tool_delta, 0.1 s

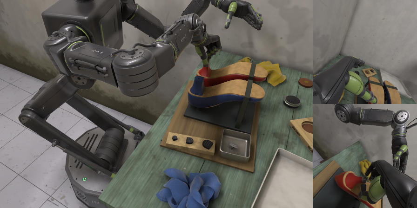R 200 519 797, 41 91 -12, 35 -4 94, 14, tips 17 27 107, 17 68 108, 6 44 74, -10 40 66, -21 39 59. L 321 410 882, -2 40 -92, -99 13 8, 96, tips 15 12 123, 21 -106 124, 4 -106 125, -13 -107 122, -28 -104 102. Base. Camera 1474, 0 68 74, 100 0 0

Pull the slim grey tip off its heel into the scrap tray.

R503500507500500500499t500500500i500500500m500500499r500500500l499500500 L500500500500500500500 B500500500
